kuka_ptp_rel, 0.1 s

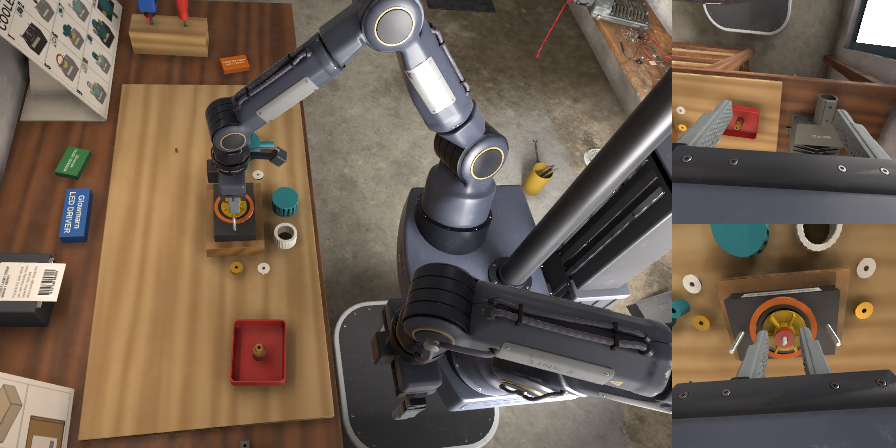R joints -12 40 -13 91 -15 52 10, 513 -204 108, 0 0 -100, -1 100 0, 33. L joints -27 -9 -8 115 -21 81 23, 296 217 299, 0 0 -100, 0 100 0, 110. Torso joints 514. Base. Camera 491 411 1013, -17 -51 -84, -99 12 12

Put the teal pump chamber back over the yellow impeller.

R: PTP_REL {A1 0.20, A2 -1.44, A3 -0.01, A4 -0.42, A5 -0.01, A6 1.74, A7 -0.76}
R: GRIP(35.7)
